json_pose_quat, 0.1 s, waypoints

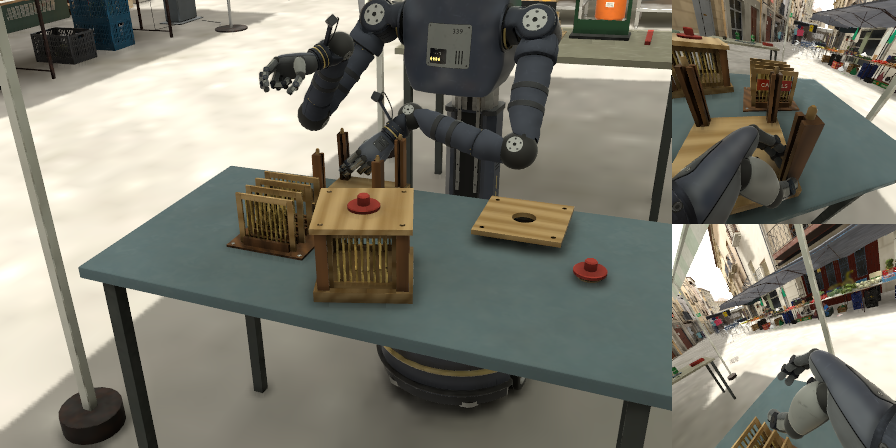R 557 -260 322, 86 18 -47, 31 -93 20, 42, tips 15 18 124, 24 75 125, 7 75 126, -10 40 66, -22 39 60. L 370 -186 55, 10 -70 -70, -99 -13 0, 20, tips 16 -28 124, 24 -63 125, 6 -63 125, -10 -43 56, -22 -42 51. Base. Camera 1951 721 783, -77 -46 -44, -50 87 -5
{"right": {"position": [0.557, -0.260, 0.322], "rotation": [0.005, 0.838, 0.187, 0.513], "gripper": 0.042, "thumb": [0.015, 0.018, 0.124], "index": [0.024, 0.075, 0.125], "middle": [0.007, 0.075, 0.126], "ring": [-0.010, 0.040, 0.066], "little": [-0.022, 0.039, 0.060]}, "left": {"position": [0.370, -0.186, 0.055], "rotation": [0.252, 0.694, -0.609, 0.290], "gripper": 0.020, "thumb": [0.016, -0.028, 0.124], "index": [0.024, -0.063, 0.125], "middle": [0.006, -0.063, 0.125], "ring": [-0.010, -0.043, 0.056], "little": [-0.022, -0.042, 0.051]}, "base": [0.000, 0.000, 0.000]}

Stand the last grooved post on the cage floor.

{"right": {"position": [0.556, -0.260, 0.322], "gripper": 0.043, "thumb": [0.015, 0.017, 0.125], "index": [0.024, 0.075, 0.126], "ring": [-0.010, 0.040, 0.064], "little": [-0.021, 0.039, 0.058]}, "left": {"position": [0.370, -0.186, 0.052], "rotation": [0.248, 0.693, -0.613, 0.288], "gripper": 0.005, "thumb": [0.017, -0.037, 0.122], "index": [0.023, -0.058, 0.124], "middle": [0.006, -0.058, 0.124], "ring": [-0.011, -0.043, 0.056], "little": [-0.021, -0.041, 0.052]}, "base": [-0.001, 0.000, 0.000]}
